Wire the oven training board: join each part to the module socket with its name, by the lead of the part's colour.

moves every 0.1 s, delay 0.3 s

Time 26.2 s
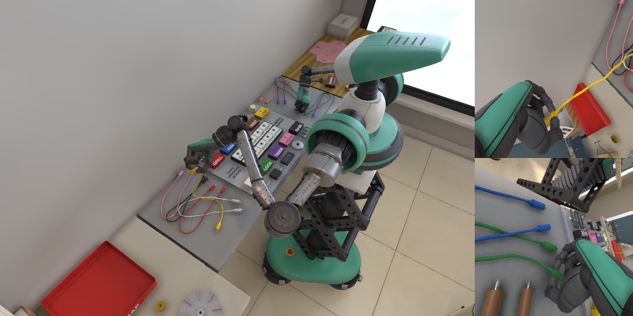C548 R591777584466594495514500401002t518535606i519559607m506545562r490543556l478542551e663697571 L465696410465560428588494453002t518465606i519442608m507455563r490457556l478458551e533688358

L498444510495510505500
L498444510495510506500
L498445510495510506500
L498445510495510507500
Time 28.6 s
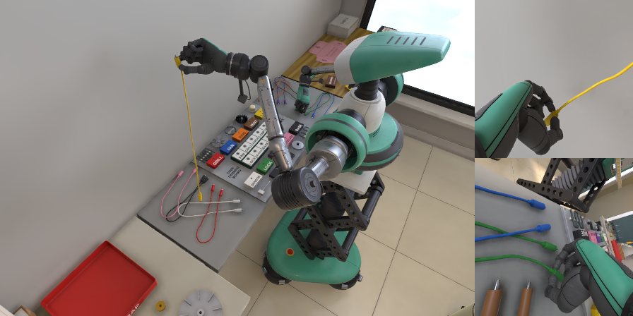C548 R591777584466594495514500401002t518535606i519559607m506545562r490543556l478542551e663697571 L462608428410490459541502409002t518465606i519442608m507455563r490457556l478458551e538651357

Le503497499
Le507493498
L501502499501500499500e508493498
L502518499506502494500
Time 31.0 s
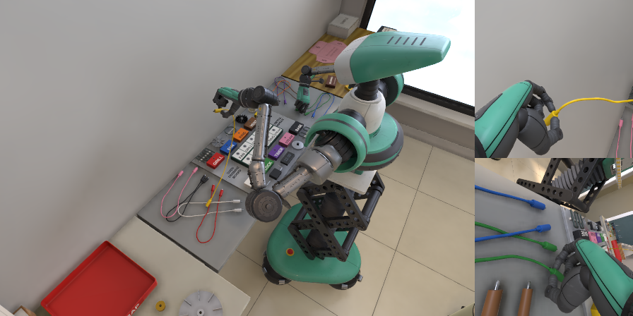C548 R591777584466594495514500401002t518535606i519559607m506545562r490543556l478542551e663697571 L488675462442582499541528413002t518465606i519442608m507455563r490457556l478458551e521692373

L523530539509500484500
L523531539509499484500
L523532539509499484500
L522532540509498485500
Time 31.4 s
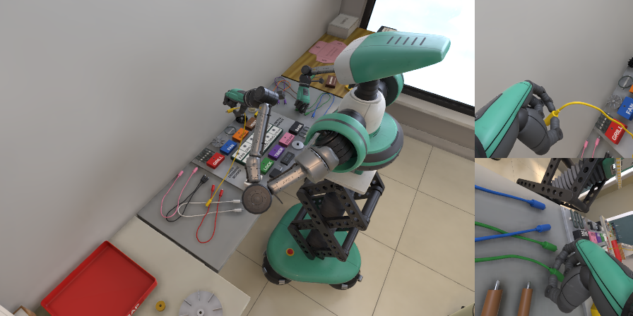C548 R591777584466594495514500401002t518535606i519559607m506545562r490543556l478542551e663697571 L500689480465593511548528417002t518465606i519442608m507455563r490457556l478458551e517703388

L522533540509498485500
L522533540509497485500
L521534539508497485500
L521533539508496486500
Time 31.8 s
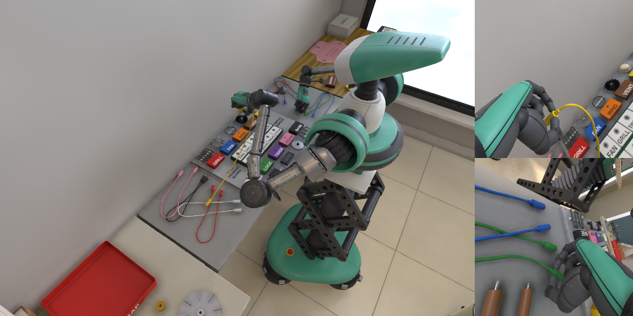C548 R591777584466594495514500401002t518535606i519559607m506545562r490543556l478542551e663697571 L510702496486596522556526421002t517465606i519442608m507455563r490457556l478458551e520714399

L521533539508496486500
L520533538509495485500
L519533536509494485500t502489494
L517530533510493486500
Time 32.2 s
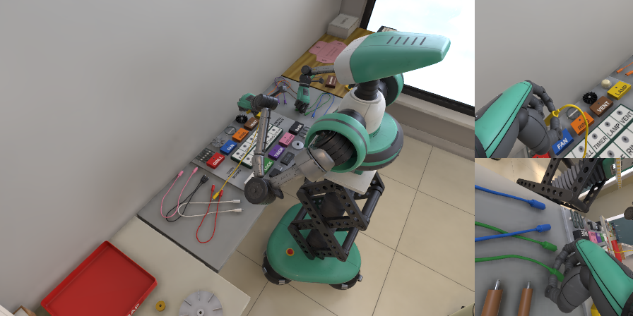C548 R591777584466594495514500401002t518535606i519559607m506545562r490543556l478542551e663697571 L520716513505595532564522426002t517465606i519442608m507455563r490457556l478458551e527724409

L514528529510493486500
L511529523510492486500
L509532518510492486500
L507538514511492487500
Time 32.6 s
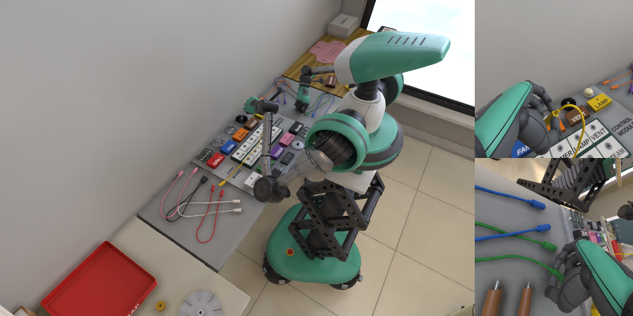C548 R591777584466594495514500401002t518535606i519559607m506545562r490543556l478542551e663697571 L528728528521587544574516434002t518465606i519442608m507455563r490457556l478458551e537733415

L504543510511492488500
L502544504510492489500
L500540500508493490500
L500531499506496494500
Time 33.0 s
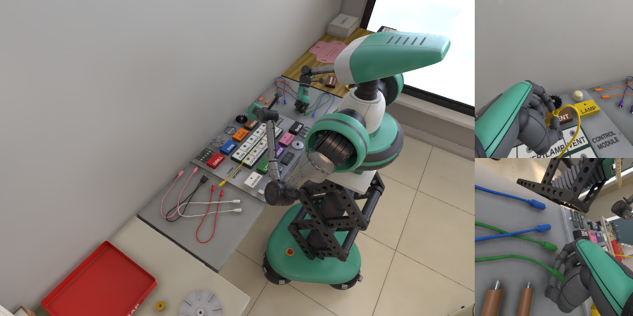C548 R591777584466594495514500401002t518535606i519559607m506545562r490543556l478542551e663697571 L532740535531577556582509443002t518465606i519442608m507455563r490457556l478458551e545738414

L500521499503498498500
L500510500
L500503500
hold
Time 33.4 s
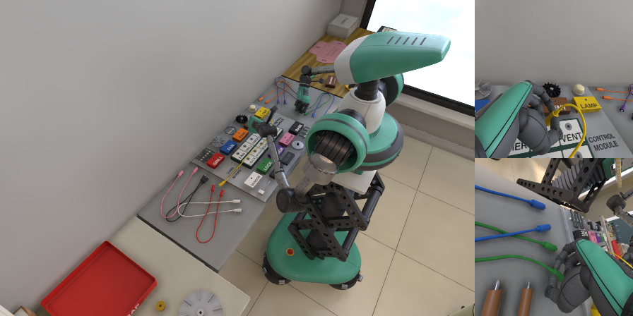C548 R591777584466594495514500401002t518535606i519559607m506545562r490543556l478542551e663697571 L532756537535565568587504451002t518465606i519442607m507455563r490457556l478458551e556743409

hold
hold
hold
hold
